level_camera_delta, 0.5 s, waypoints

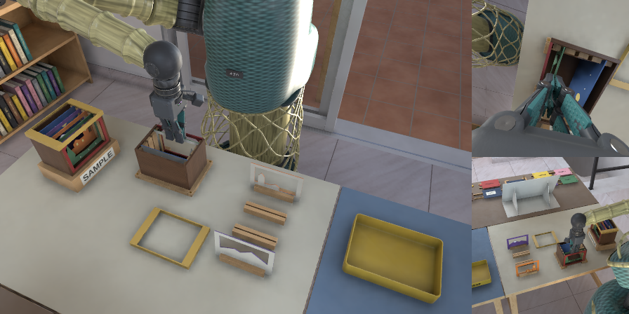R -163 689 733, 1 100 1, -39 1 -92, 1. Camera 804, 0 73 69, 100 0 0

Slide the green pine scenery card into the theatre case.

R500499499500500500515
